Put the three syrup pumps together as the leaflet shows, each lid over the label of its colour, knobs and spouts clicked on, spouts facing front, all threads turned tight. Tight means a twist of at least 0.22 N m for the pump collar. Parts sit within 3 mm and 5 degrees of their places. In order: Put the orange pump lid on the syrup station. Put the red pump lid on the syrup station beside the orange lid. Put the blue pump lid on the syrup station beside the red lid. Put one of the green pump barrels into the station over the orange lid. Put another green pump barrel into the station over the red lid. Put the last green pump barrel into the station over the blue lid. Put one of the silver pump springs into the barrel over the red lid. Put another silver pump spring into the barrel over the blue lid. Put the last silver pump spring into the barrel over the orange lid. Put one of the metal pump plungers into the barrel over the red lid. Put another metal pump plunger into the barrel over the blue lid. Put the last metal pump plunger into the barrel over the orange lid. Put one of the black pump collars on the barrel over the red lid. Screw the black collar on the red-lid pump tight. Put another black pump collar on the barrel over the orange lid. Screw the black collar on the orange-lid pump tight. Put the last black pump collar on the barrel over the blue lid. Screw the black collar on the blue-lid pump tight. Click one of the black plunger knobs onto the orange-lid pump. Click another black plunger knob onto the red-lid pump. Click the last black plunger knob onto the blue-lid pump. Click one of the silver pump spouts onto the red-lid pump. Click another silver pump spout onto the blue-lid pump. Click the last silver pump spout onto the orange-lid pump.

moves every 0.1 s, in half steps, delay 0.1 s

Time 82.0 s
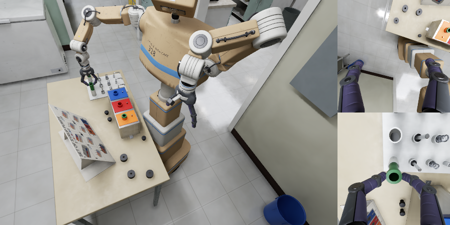C551 R379735498500600500591500541026t500479645i500522646e398626533 L529640362500600500429500571126t500575646i500426647e583554381

R504432500
R506426498
R515426491
R533434476e496468498
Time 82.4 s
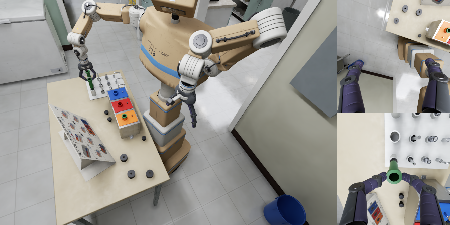C551 R379724498500600500591501541025t500480645i500522646e398621537 L529640362500600500429500571126t500575646i500426647e583554381

R554444459
R571456444
R584462435
R588464431
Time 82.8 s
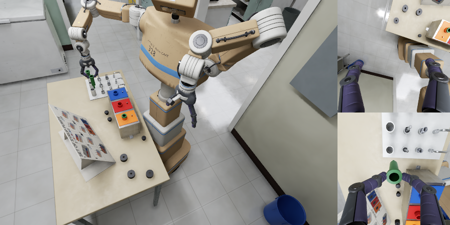C551 R391711488499600500591501541025t500480645i500522646e397615533 L529640362500600500429500571126t500575646i500426647e582554381

R588464431
R588466431e491478417
R588466431e495466408
R588468431e504470398
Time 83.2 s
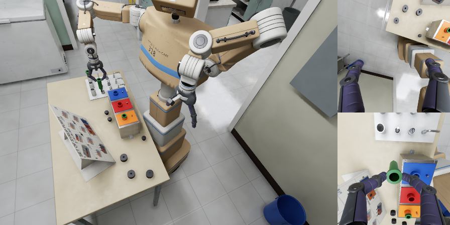C551 R409705474499600500591501541025t500480645i500522646e396611517 L529640362500600500429500571126t500575646i500426647e582554380

R588470433e512472396
R590472431e522466391
R586476435e532470394
R584480435e538480398
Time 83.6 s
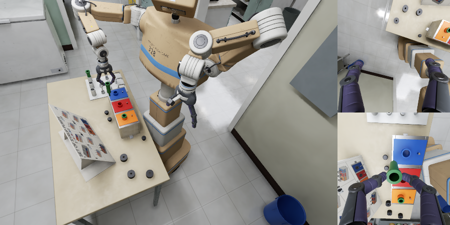C551 R425699461499600500591501541025t500480645i500522646e398606500 L529640362500600500429500571126t500575646i500426647e583554381

R575488442
R554500461
R533508478
hold
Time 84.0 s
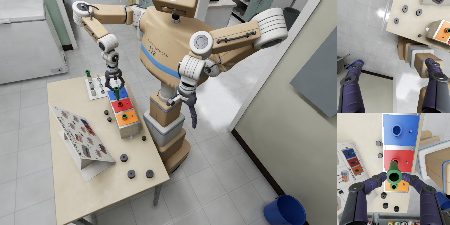C551 R440697449499600501591500541025t500480645i500522646e406604482 L529640362500600500429500571126t500575646i500426647e583554380

R502500500
hold
hold
hold
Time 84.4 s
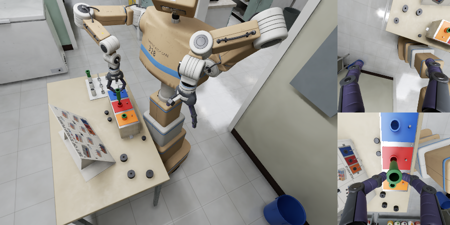C551 R442698448500600500591500541025t500480645i500522646e407605480 L529640362500600500429500571126t500575646i500426647e583554380

hold
R500498504
R498498506
hold
hold
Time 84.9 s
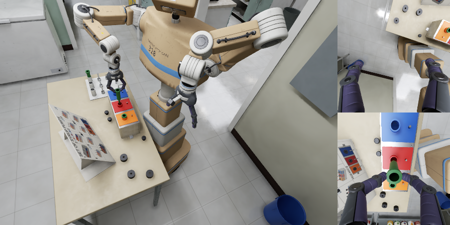C551 R441699448500600500591500541025t500480645i500522646e407605480 L529640362500600500429500571126t500575646i500426647e583554380

hold
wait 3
R500510502500500498500
R500522502
R500530502500500498500
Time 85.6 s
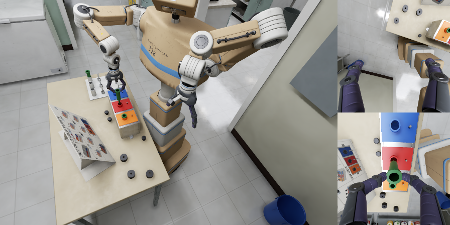C551 R441701448501600500591499541025t500480645i500522646e406607480 L529640362500600500429500571126t500575646i500426647e583554380

R500534504
R500534504
R502532504
R502524502
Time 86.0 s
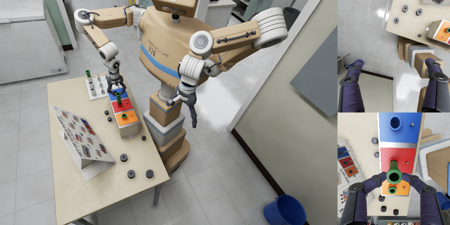C551 R441708448501600501591499541025t500480645i500522646e406611480 L529640362500600500429500571126t500575646i500426647e583554380

R502518502
R500512502
R500508502
R500506504
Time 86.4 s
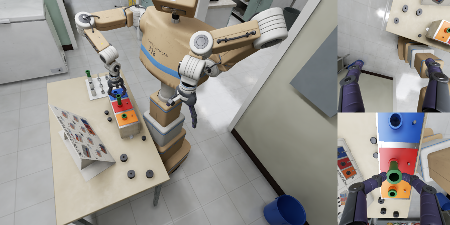C551 R441712448501600501591499541025t500480645i500522646e407615479 L529640362500600500429500571126t500575646i500426647e583554380

R502504504
hold
hold
hold
R500506502
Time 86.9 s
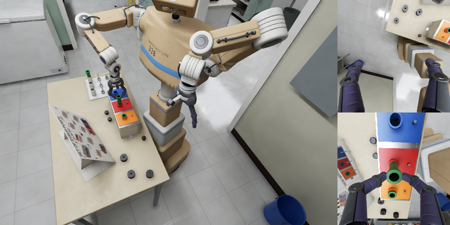C551 R441713448501600501591499541025t500480645i500522646e407616479 L529640362500600500429500571126t500575646i500426647e583554380

R500514502
R500526502
R502538502
R500544504
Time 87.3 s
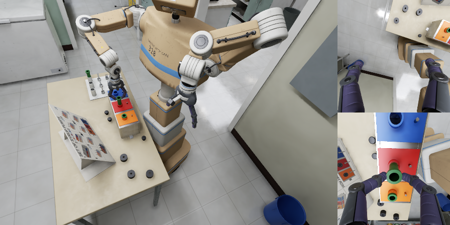C551 R441717448501600501591499541025t500480645i500522646e407618479 L529640362500600500429500571126t500575646i500426647e583554380

R500542504
R500538504e506522494
R502528502e506518494
R502518502e504514498
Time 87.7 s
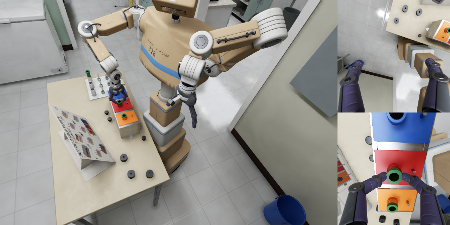C551 R441726448501600501591499541025t500480645i500522646e408625478 L529640362500600500429500571126t500575646i500426647e583554380

R500512502
hold
hold
hold
Rt500518493i500472488
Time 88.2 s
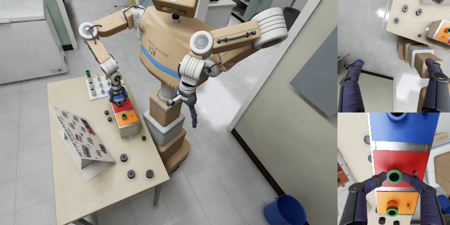C551 R441728448501600500591499541025t500480645i500522646e409627478 L529640362500600500429500571126t500575646i500426647e583554380

R500498502t500506498i500490497
Rt500499500i500501500
Rt500497500i500503500
Rt500496500i500505500
Rt500492500i500507500
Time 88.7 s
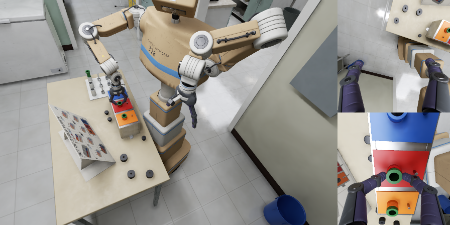C551 R441728448501600501591499541031t500477645i500525646e409627478 L529640362500600500429500571126t500575646i500426647e583554380

hold
R502496504t500495501i500504501
Ri500501501
hold
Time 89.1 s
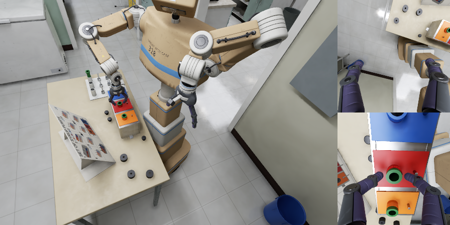C551 R441728448501600500591499541045t500469646i500531646e409627478 L529640362500600500429500571126t500575646i500426647e583554380

R500496504
R496484508
R487472517t500498500i500502500
R470468536
